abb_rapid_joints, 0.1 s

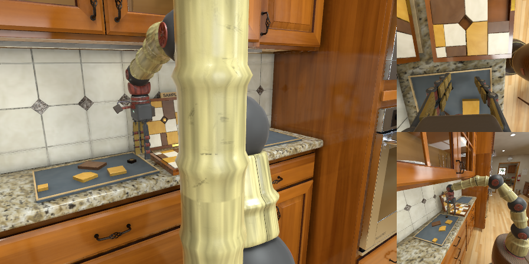R joints 24 16 19 71 0 73 87, 615 -265 61, 1 -1 -100, -93 36 -1, 61. Torso joints 28. Base. Camera -121 322 351, 61 -76 -23, -78 -63 -2
MoveAbsJ [24.3,16.4,18.6,71.3,-0.3,72.8,86.6], vmax, fine, tool0;
g_MoveTo 61.1;
Set_torso [28.4];
Set_base [0.0,0.0,0.0];

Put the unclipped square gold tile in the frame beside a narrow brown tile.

MoveAbsJ [19.8,14.6,19.2,73.3,-0.2,72.2,91.9], vmax, fine, tool0;
g_MoveTo 64.1;
Set_base [0.0,0.1,0.0];
